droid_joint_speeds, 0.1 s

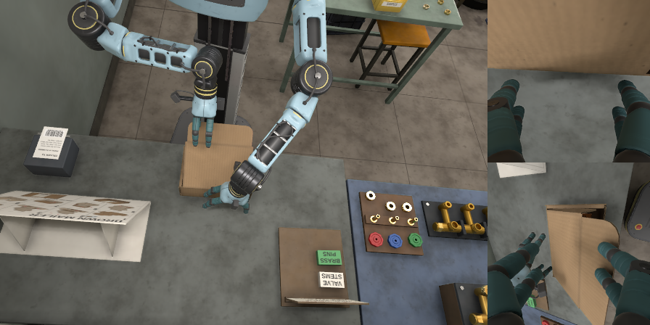R joints 69 9 -88 99 50 -89 -101, 434 67 221, 33 5 -94, -93 -16 -34, 69, tips 18 -42 131, 19 42 132, -19 42 131, -19 -42 131. L joints 61 24 -83 50 82 -65 -57, 569 183 67, 1 -17 -98, -18 97 -17, 112, tips 19 66 131, 19 -66 131, -19 -66 131, -19 66 131. Torso joints 855. Base. Camera 934 198 1062, -46 1 -89, -21 97 12

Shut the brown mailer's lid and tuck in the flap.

[0.00, 0.00, 0.00, 0.00, 0.00, 0.00, 0.00, 0.38, 0.000, 0.000, 0.000, 0.000, 0.000, 0.000, 0.000, 0.000, 0.000, 0.000, 0.000, 0.000, -0.05, 0.08, -0.02, 0.19, -0.06, 0.03, 0.13, 0.00, 0.000, 0.000, 0.000, 0.000, 0.000, 0.000, 0.000, 0.000, 0.000, 0.000, 0.000, 0.000, 0.000, 0.000, 0.000, 0.00]
